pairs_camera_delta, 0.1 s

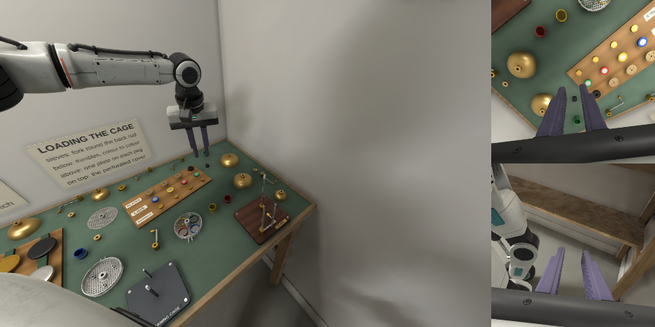R 212 496 434, -78 7 63, 49 -56 67, 30. L -149 -38 587, -3 67 74, -97 17 -20, 24. Base. Camera 1362, 0 -77 -64

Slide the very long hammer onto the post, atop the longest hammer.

R: position x=+0 y=+0 z=+0 | L: position x=-43 y=-20 z=+43 rotation rx=+2.5 ry=-6.4 rz=-4.0 | base forward=+0 left=+0 turn_left=+0.0
